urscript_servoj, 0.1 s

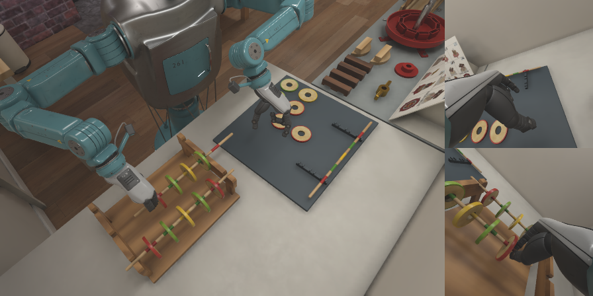R joints 120 76 -97 106 80 -62 25, 568 -387 104, 0 0 -100, 99 13 0, 0, tips 15 37 125, 16 55 126, 6 44 67. L joints 116 11 -92 91 64 -90 117, 603 -6 114, 9 -26 -96, -85 -53 6, 48, tips 15 -4 125, 15 -90 125, 6 -43 74. Torso joints 168. Base. Camera 921 -379 742, -47 30 -83, 62 78 -7
servoj([2.0988, 1.3309, -1.6962, 1.8446, 1.4025, -1.0808, 0.4415]) # right
rq_move(255) # right
set_thumb([0.015, 0.037, 0.125]) # right
set_index([0.016, 0.055, 0.126]) # right
set_middle([0.006, 0.044, 0.067]) # right
servoj([2.0245, 0.1918, -1.6061, 1.5854, 1.1177, -1.5747, 2.0456]) # left
rq_move(128) # left
set_thumb([0.015, -0.004, 0.125]) # left
set_index([0.015, -0.090, 0.125]) # left
set_middle([0.006, -0.043, 0.074]) # left
set_torso([0.168])
set_base([0.000, 0.000, 0.0000])

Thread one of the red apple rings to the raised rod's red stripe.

servoj([2.0981, 1.3380, -1.6946, 1.8103, 1.4238, -1.0760, 0.3953]) # right
set_thumb([0.016, 0.044, 0.123]) # right
set_index([0.017, 0.048, 0.124]) # right
servoj([2.0218, 0.2183, -1.6718, 1.5274, 1.1397, -1.6393, 1.9935]) # left
rq_move(127) # left
set_base([0.000, 0.000, 0.0003])
